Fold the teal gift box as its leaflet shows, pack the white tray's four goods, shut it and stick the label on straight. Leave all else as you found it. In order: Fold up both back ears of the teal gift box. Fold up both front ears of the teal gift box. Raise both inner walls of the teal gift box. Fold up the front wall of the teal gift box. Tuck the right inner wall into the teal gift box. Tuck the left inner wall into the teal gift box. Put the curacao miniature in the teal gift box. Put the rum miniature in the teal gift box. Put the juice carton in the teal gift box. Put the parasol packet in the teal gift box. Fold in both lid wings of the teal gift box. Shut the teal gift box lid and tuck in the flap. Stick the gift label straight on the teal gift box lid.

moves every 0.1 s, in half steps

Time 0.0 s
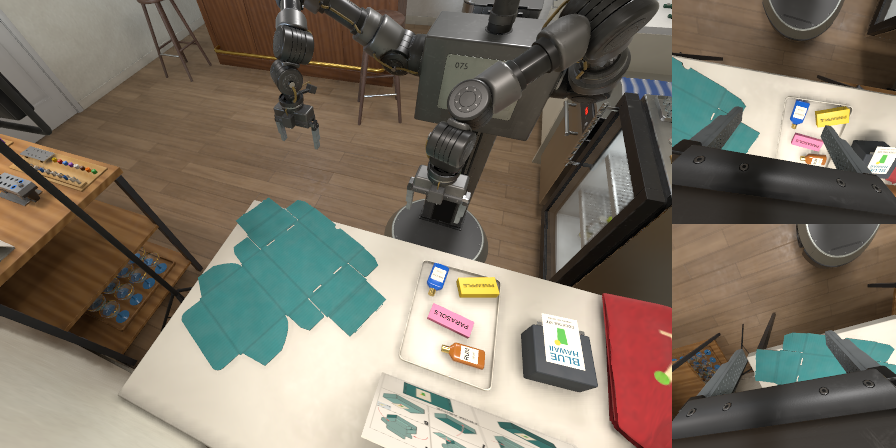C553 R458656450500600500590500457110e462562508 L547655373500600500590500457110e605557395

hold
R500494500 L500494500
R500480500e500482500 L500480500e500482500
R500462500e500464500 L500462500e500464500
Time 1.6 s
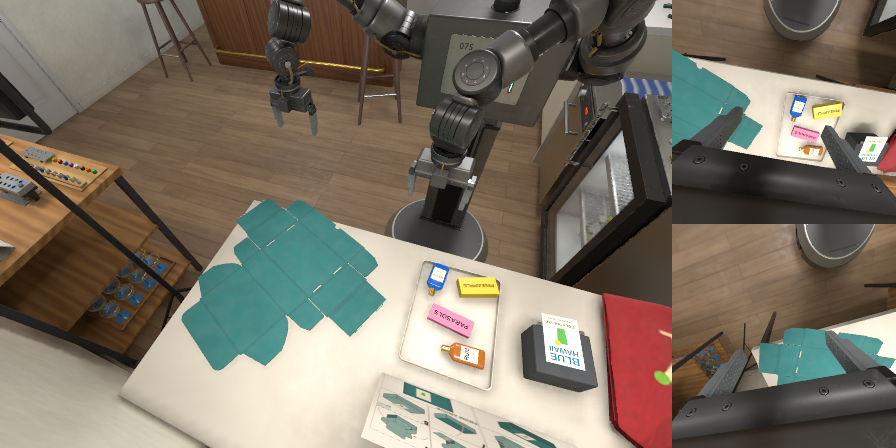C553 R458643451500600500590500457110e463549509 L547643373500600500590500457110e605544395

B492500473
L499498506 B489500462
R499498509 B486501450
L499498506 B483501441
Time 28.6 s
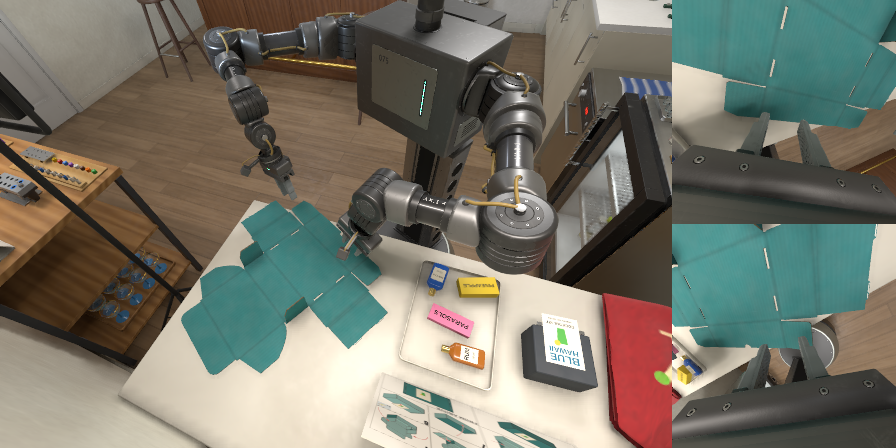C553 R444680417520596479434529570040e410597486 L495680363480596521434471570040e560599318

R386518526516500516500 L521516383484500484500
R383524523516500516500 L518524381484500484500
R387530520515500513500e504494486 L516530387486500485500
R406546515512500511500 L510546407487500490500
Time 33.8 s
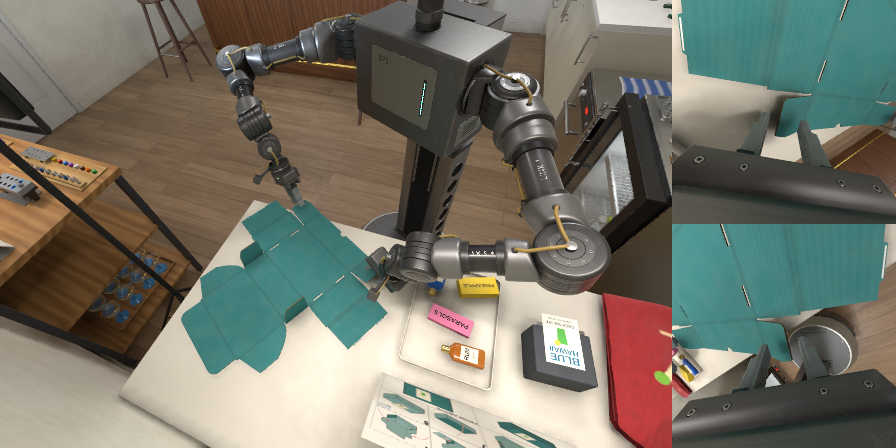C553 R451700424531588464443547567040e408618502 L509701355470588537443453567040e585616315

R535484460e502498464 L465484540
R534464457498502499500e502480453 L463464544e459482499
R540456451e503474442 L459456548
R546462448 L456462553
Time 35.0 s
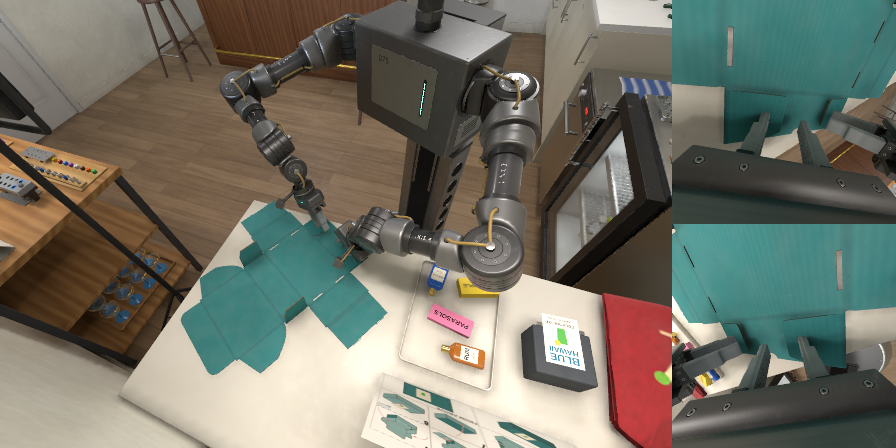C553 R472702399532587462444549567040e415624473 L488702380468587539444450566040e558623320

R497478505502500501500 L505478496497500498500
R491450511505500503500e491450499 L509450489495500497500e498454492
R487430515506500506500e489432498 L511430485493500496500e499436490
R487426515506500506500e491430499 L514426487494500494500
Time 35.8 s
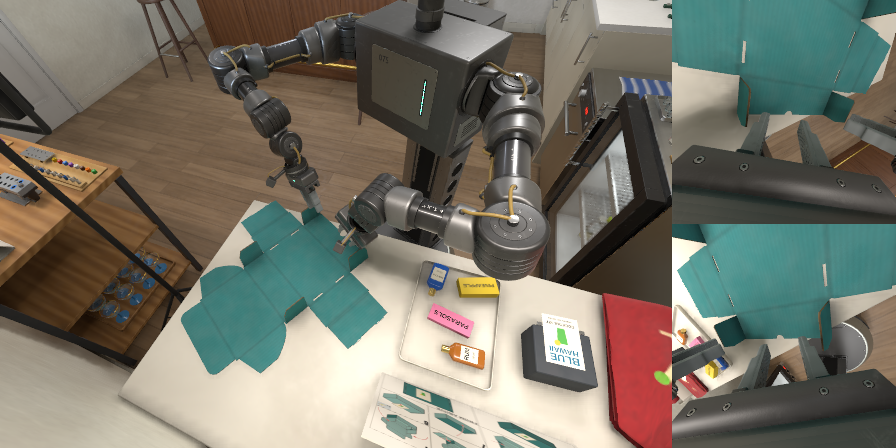C553 R468681403527591468442542570040e413604473 L491681376473591532442458569040e559605318

hold
hold
hold
R460498509506498506500 L504500461494500494500
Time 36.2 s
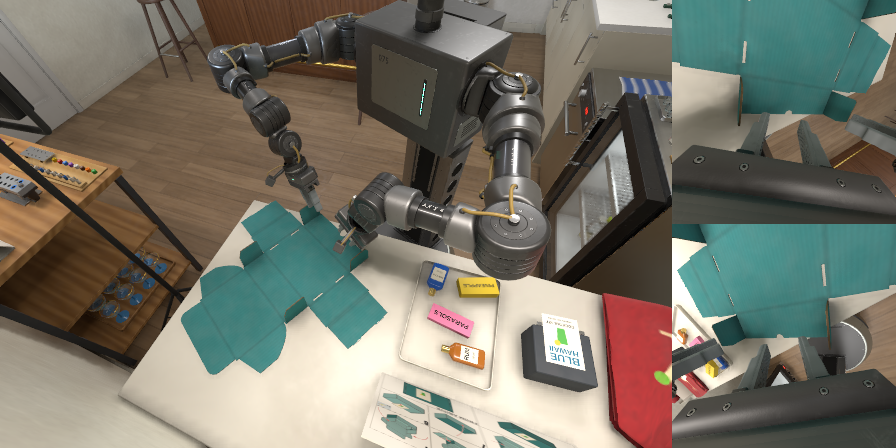C553 R468681403527591468442542570040e413604473 L491681375473591532442458569040e559605318

R419498520512500511500 L508498417488500489500
R396498528515500513500 L510496395485500487500
R395500530515500513500 L509498392485500487500
R396496528517500514500 L511498393483500486500
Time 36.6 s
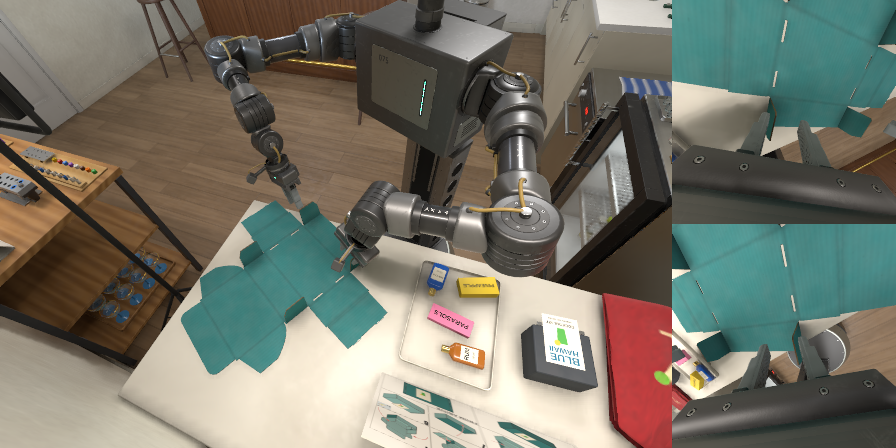C553 R450681408520595477439531573040e412599478 L493681357481595524439469573040e561600317

R398496529517500514500e499466509 L511496393482500487500e498468503
R398496529517500514500e501466505 L511496393482500487500e493468505
R398500529515500513500e502474504 L511500396485500487500
R408514528514500512500 L513514406486500488500
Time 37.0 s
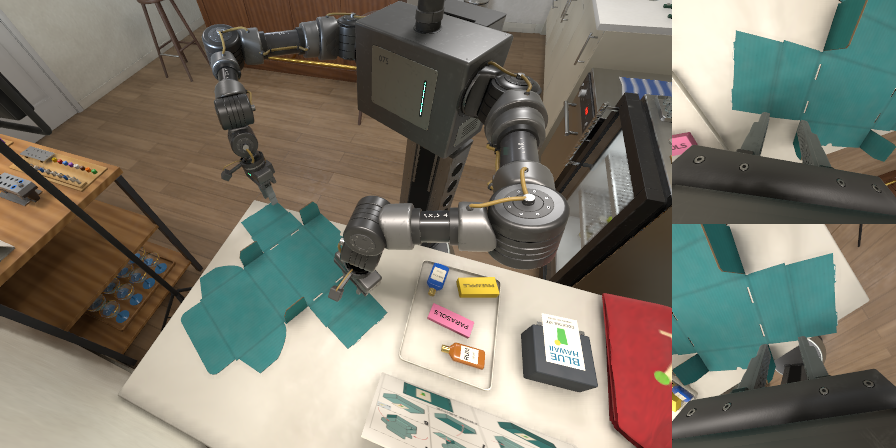C553 R429680414511599488436516575040e412593480 L495680335490599513437483576040e560595318

R423534530510500510500 L515534418487500490500
R447556527506500506500 L520556442
R467566525 L521564464
R487546515 L514546483
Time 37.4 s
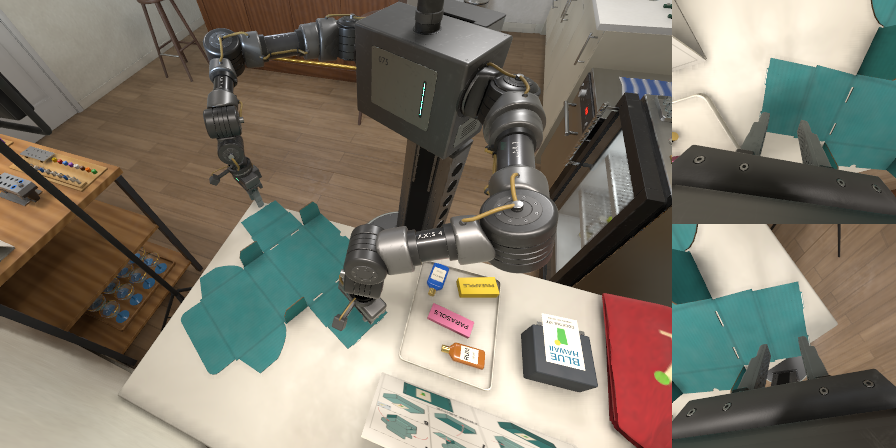C553 R417690419507599493436510576040e411598481 L499690322494600508436490576040e560599318

R496516507
hold
hold
R500500500
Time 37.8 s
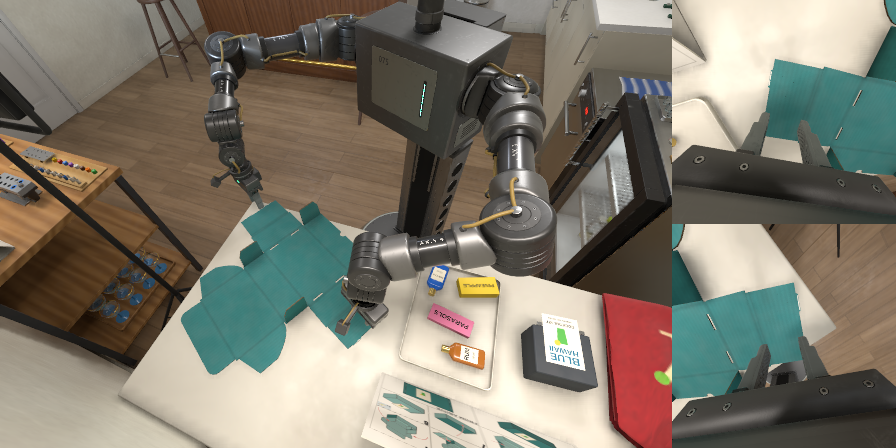C553 R416692420506600493436510576040e411599482 L499692322494600508436490576040e560601318

R501514498500500500540 L500514500500500500540
R501536498 L499536502
R503556499 L498556503
R501562498 L496562502
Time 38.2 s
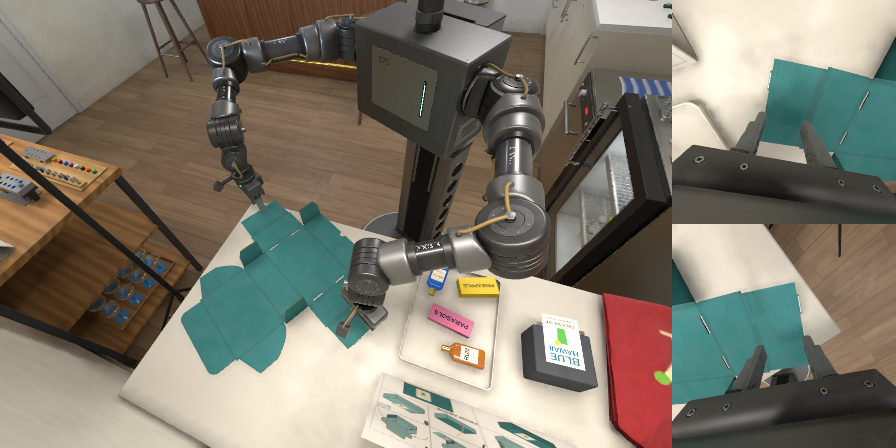C553 R417698420507600493436510576058e411603480 L499699322494600508436490576055e559604318

R501554498 L496554502
R501540498 L499538502
R501524498 L501524503
R504510498 L498510503
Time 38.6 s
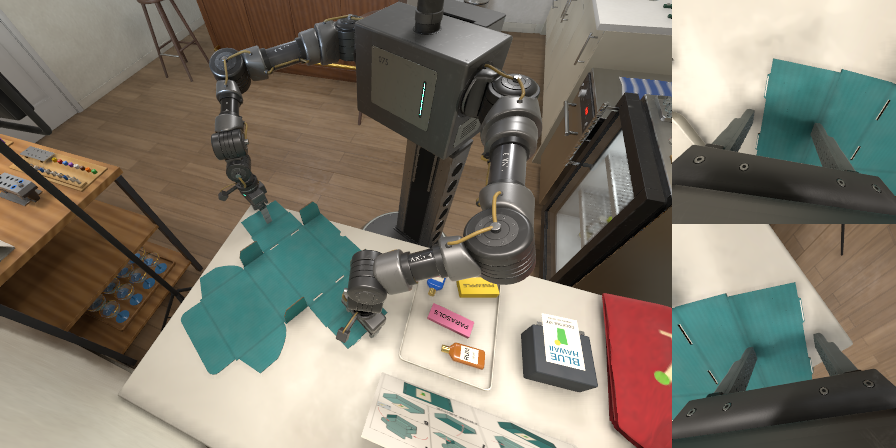C553 R417707420507600493436510576080e411609479 L499707322494600508436490576080e557610319

R507504492 L493502508
R513502485500500500500 L487502515
R517502482 L485502519e484498504
R511502488
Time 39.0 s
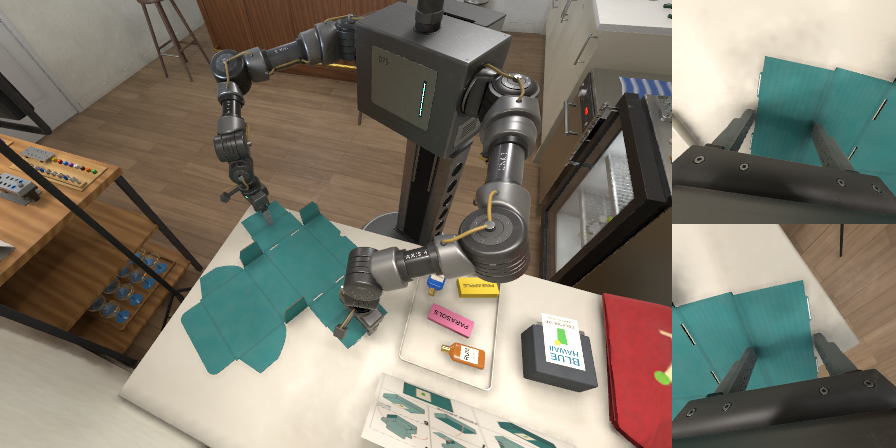C553 R418707418505600493436508576080e412609476 L497707324495600507436491576080e555610319

R505496496 L494496506
R505488496 L495490504
R504478493 L494478506
R507468492 L495468509
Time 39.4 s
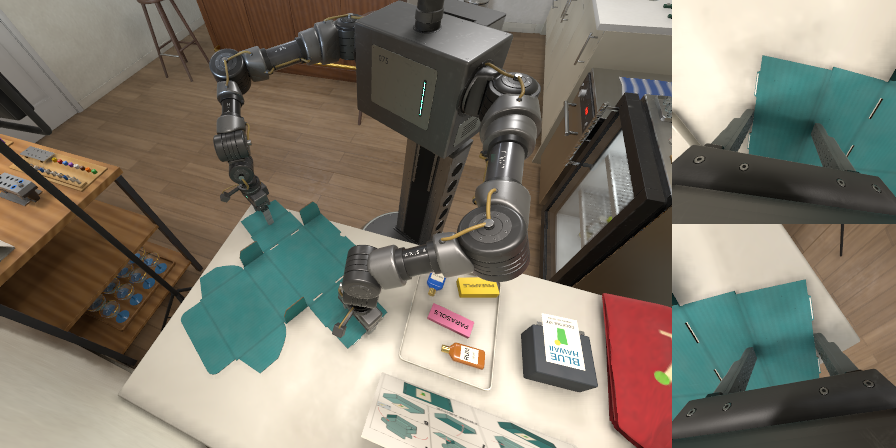C553 R419705417505600494436508576081e412608476 L497706324495600507436491576081e555608319

R509458489 L491460511
R514452483 L486452517
R521450475 L479450525
R528450468498500496500 L472450532
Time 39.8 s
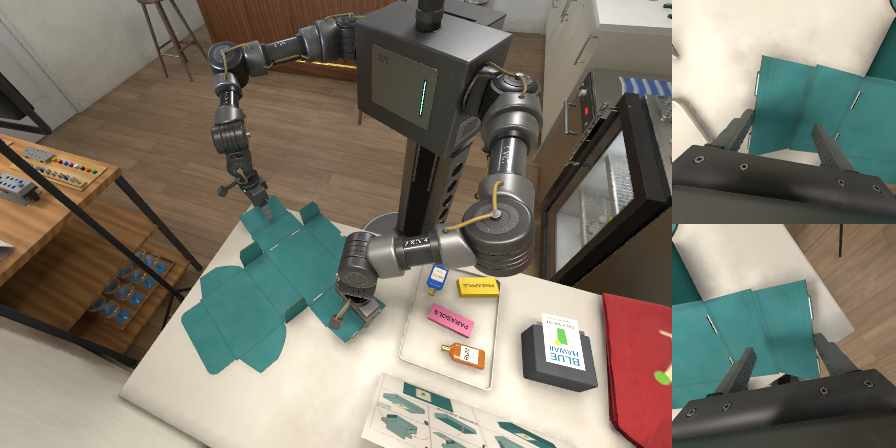C553 R420697415505600494436508576081e412603475 L495697327495600506436492576081e555603319

R535456460496500495500 L465456540505500503500
R542464451e510478471 L459466548
R543480449493498496500e514484467 L457480551504502505500
R542492451496498495500e516496463 L457492551504502505500
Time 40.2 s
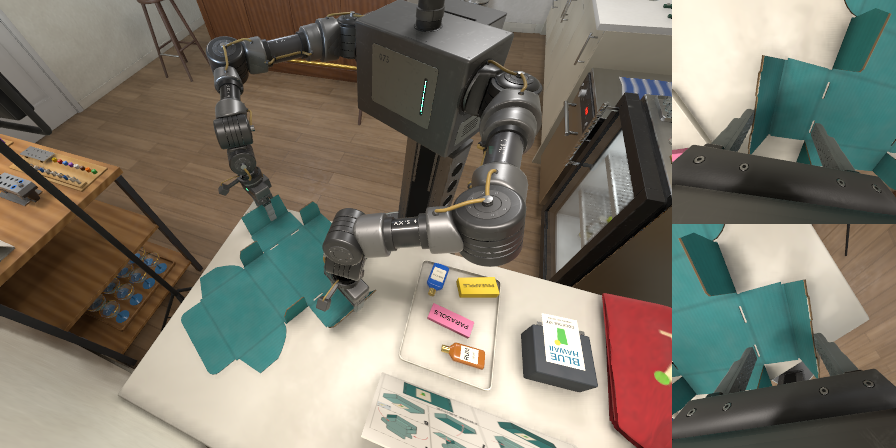C553 R427688407506600492436510576080e415598469 L489689335494600507436491576081e549599322

R532502461 L466502538
R518506476 L481506521
R496512502496500495500 L503512495505500503500
R473520531494500494500 L525520468507500504500
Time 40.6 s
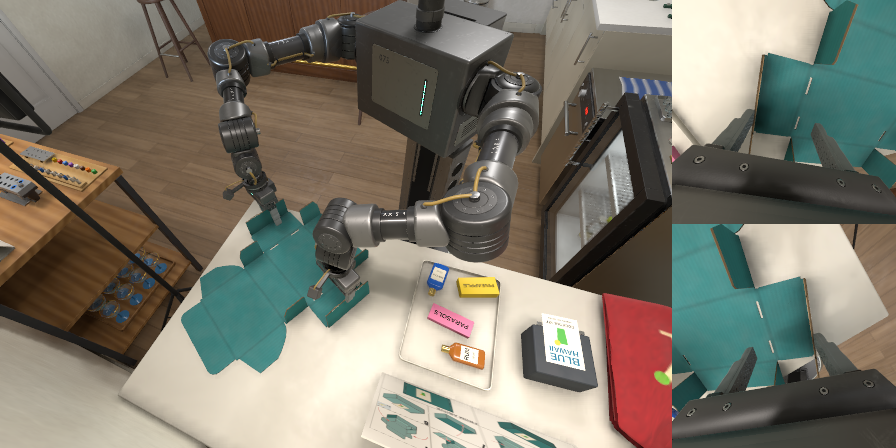C553 R431688403507599491436511576080e417598465 L485688339493599508436489576080e546599323

R455526550492500493500 L541526450509500505500
R451532557493500492500 L547532442510500506500
R459524548488500489500 L527514465511500509500
R469506533480500482500 L494474503511500509500e527486490
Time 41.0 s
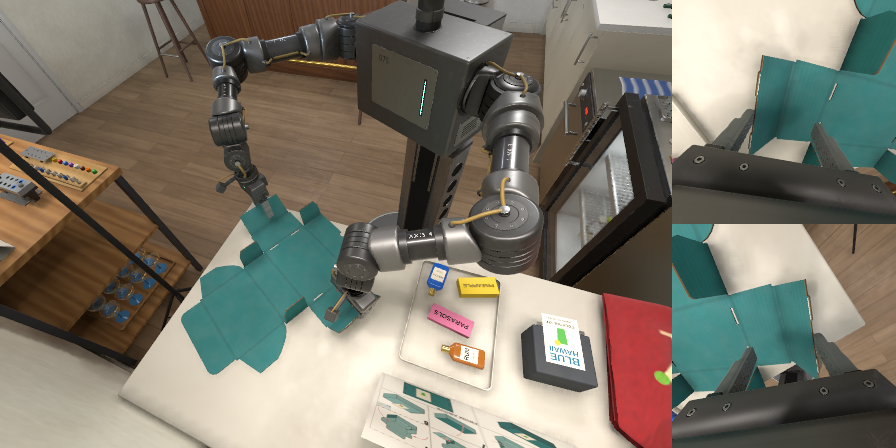C553 R422692413511599487436517575080e411601479 L493692329490599513437483575080e557602319

R479486525475500479500 L460450546510500510500e490476506
R483478525474500478500 L436462576511500509500
R482478524474500478500 L423484590513500510500
R483482518474500478500 L420498588513500510500
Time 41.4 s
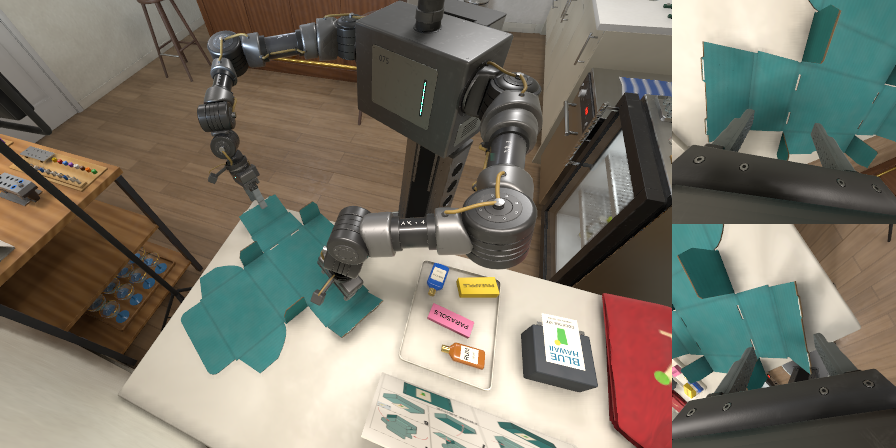C553 R419688418525592470440539570080e408604497 L482684342483596521438473574080e552600321

R486486513480500482500 L424514581511500509500
L432536574508500507500
L449562561504500505500
L461584547
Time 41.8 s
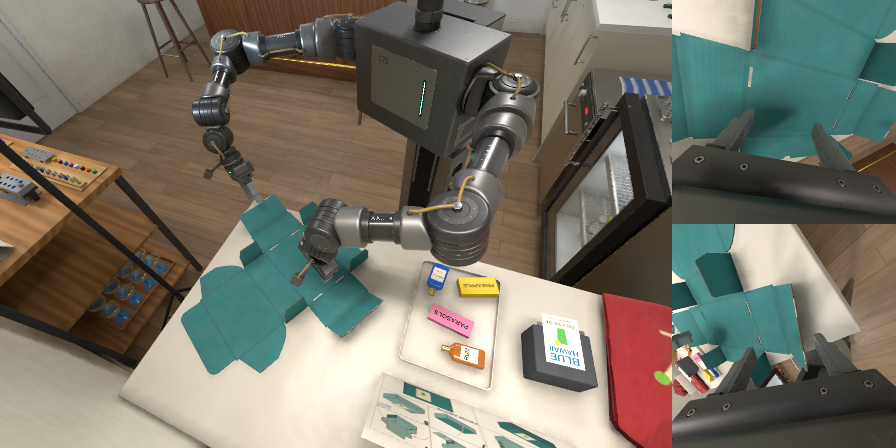C553 R417687420533587462444550566080e407606504 L468691358479594526439466572080e540608326

L477580528
L489554512
L499532502
L503524499
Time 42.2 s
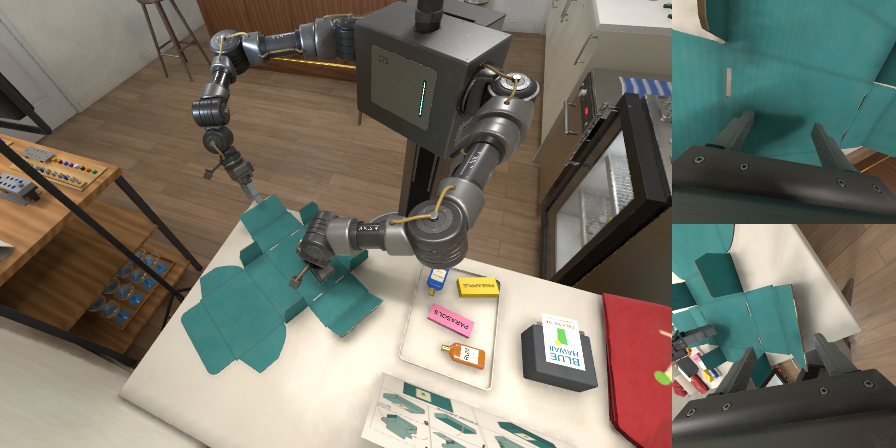C553 R417687420532587462444550566080e407606504 L464703361479594526440466572080e536616330

L501518498
hold
L501516498
hold
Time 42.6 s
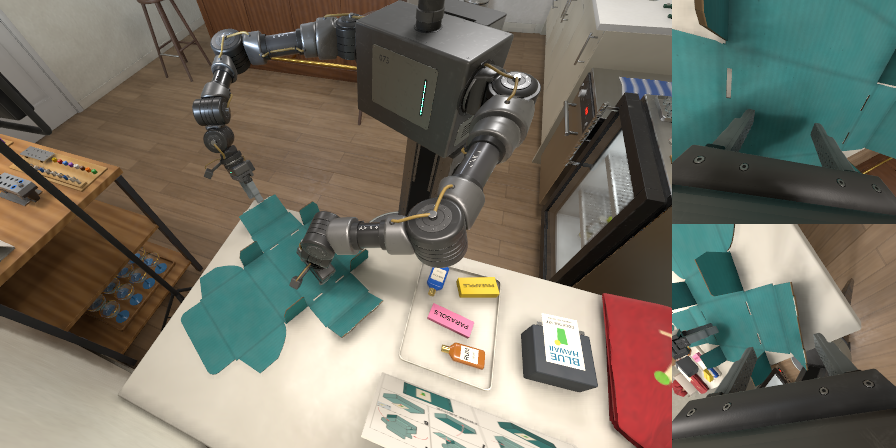C553 R417686420532587462444550566080e407606504 L465704361479594525440467572079e535616330

hold
hold
hold
R498502496
R496502495
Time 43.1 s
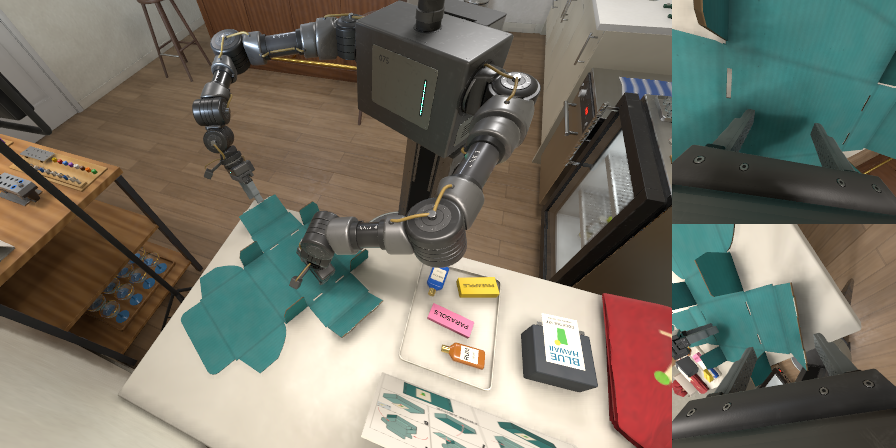C553 R417687420532587462444550566080e407606504 L464704361479595525439467573079e535616330

hold
hold
hold
R504528493487502490500
R510554487478502483500
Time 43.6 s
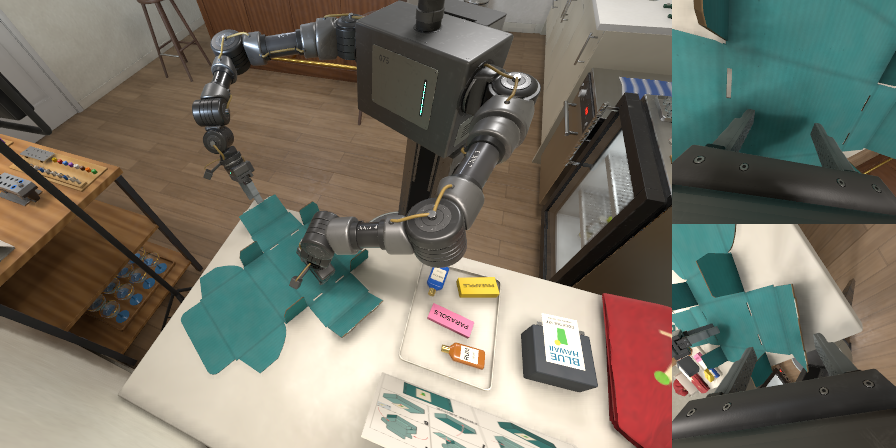C553 R417688419534585460445553565080e407608505 L465704361479594525439467572079e535616330

R520564477477502480500
R530548460481500485500e505550487
R542530448489500491500
R543512446
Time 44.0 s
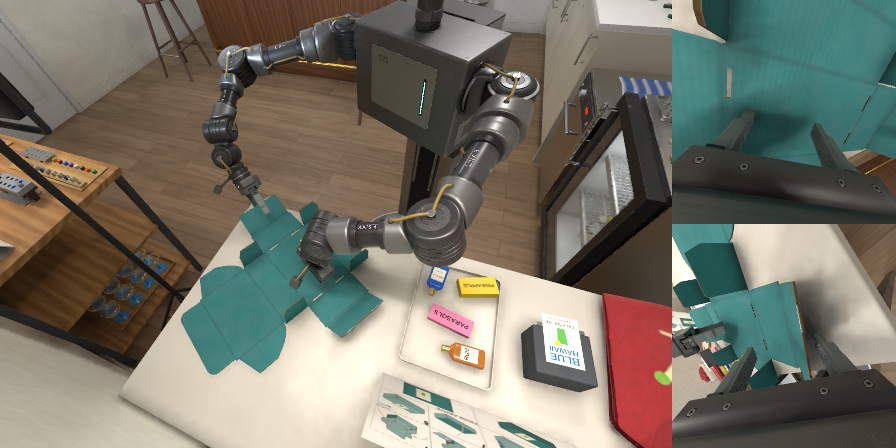C553 R423698413543575449452566557080e408619504 L464704361479595525439468573079e535616330

R536494454
R526484467502500501500
R520464473505500503500
R521450471508500507500
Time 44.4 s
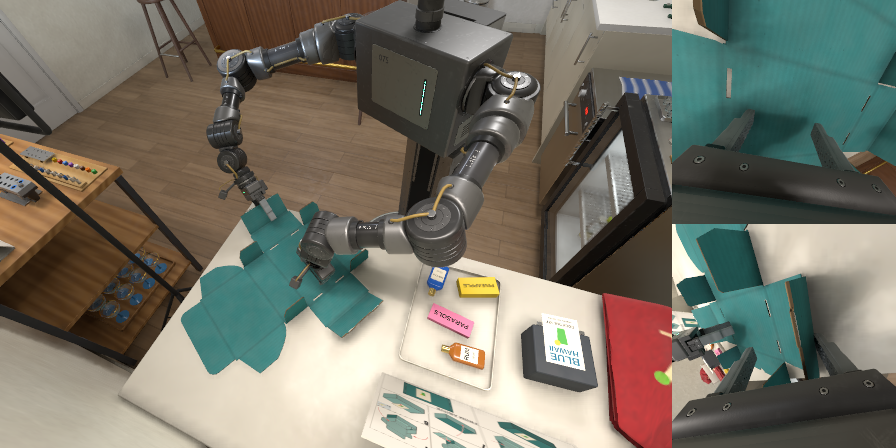C553 R429695406542576450451565558080e408618498 L464704361479595525439468573080e535616330

R529442461509500508500
R537444452509498508500
R544452444509498508500
R547462439509500508500
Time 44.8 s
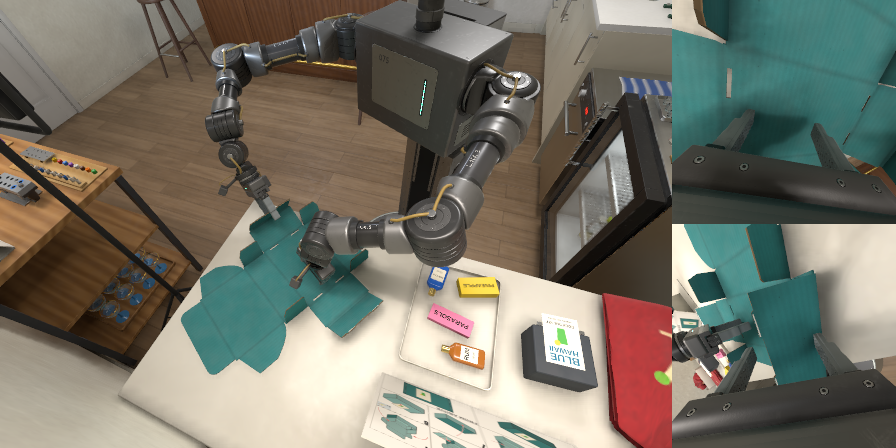C553 R435684398537582456447557563080e409610489 L464704361479595525439467573079e535616330

R548476437509500508500
R540486447508500507500
R511472481508500507500e507462467
R482450515509500508500
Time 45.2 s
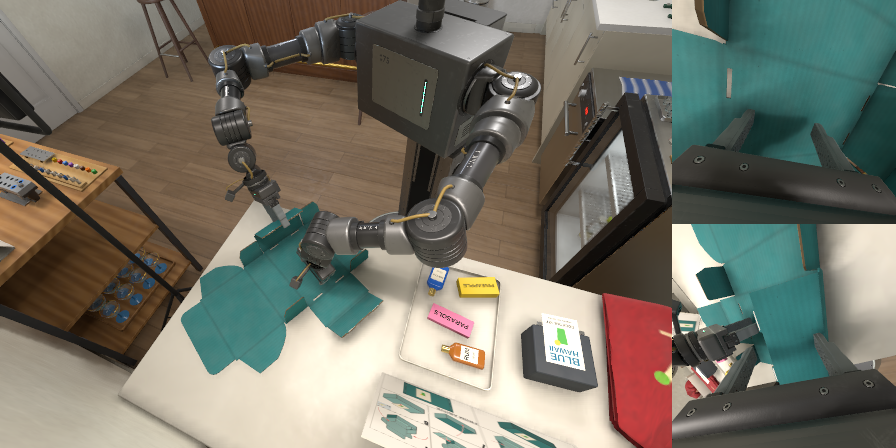C553 R443678389532586461444550566080e412605476 L465704361479594525439467572079e535616330

R472424525515500511500
R484422512518500513500 L504510498
R505452468515500513500 L510486490503500502500
R522492430511500509500 L520458477
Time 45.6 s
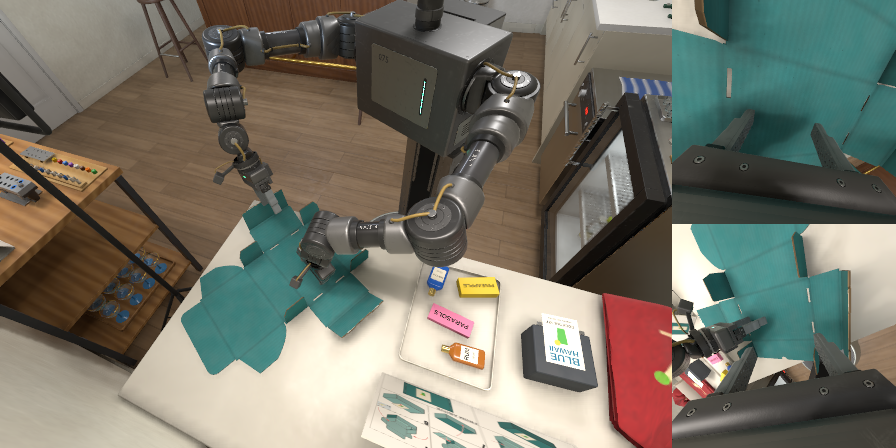C553 R439665391525592470441539571080e415591472 L465703361479594525439467572080e536616330

R532522412 L537438456505500503500
R533536415 L554434441e572450459
R528556431493500496500e526544446 L566438434503500502500
R520574445485500489500 L567440432503500502500
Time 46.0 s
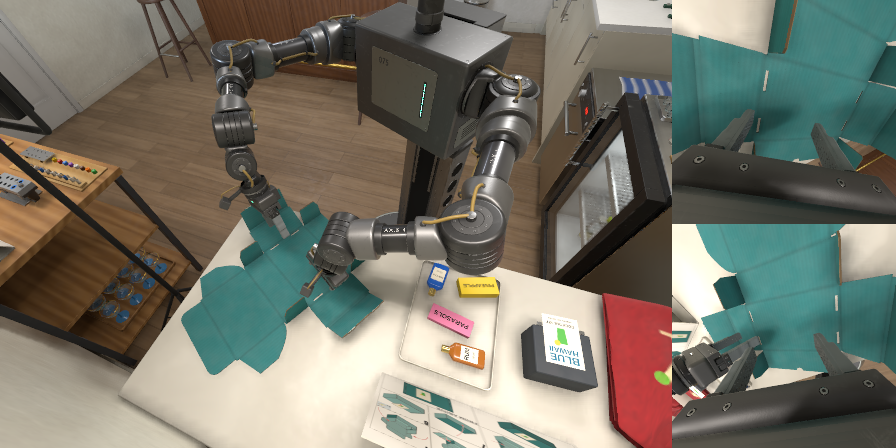C553 R446672374524593471441538571080e423595455 L475691350477593527440464571080e549607322

R510586459479500484500 L564450428504500505500
R506596466476500482500 L567466423506500506500
R505596471474500481500 L567478419509500505500
R506590473476502482500 L569490420510500506500
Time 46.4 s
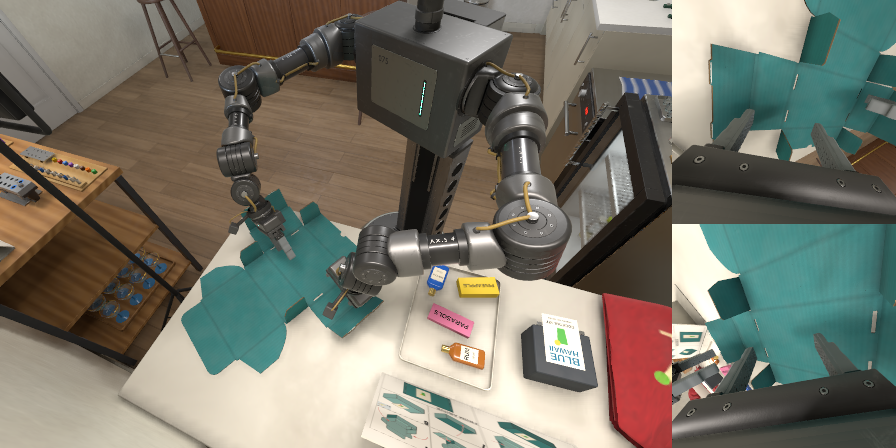C553 R447689366535584459446554564080e423613455 L488683335474591531441459570080e566602316

R503570483 L563514426513500510500
R501542494493500496500 L551532439512500511500
R500528500 L533528463508500507500
R499526502 L512512486
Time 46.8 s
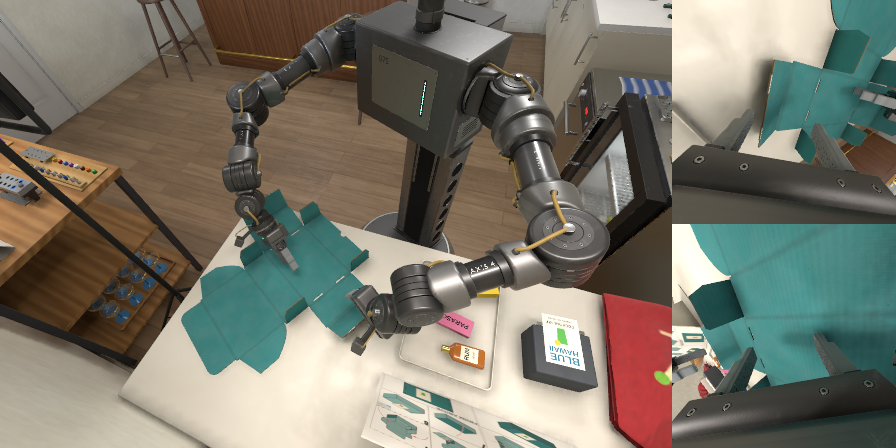C553 R448700364540579453449561560079e424623456 L499687322468587538444450566080e578606314

R499520502
hold
hold
hold
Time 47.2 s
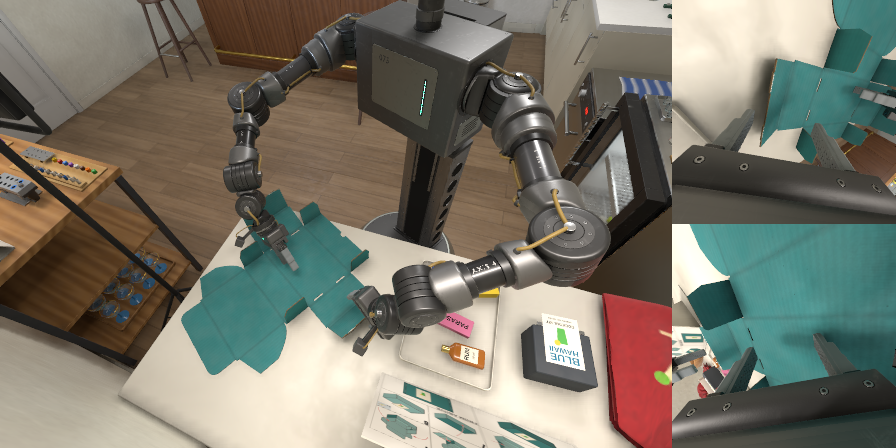C553 R448700364539579453449561560079e424623455 L499687322468587538444450566080e578606314

hold
hold
hold
L495502497
hold
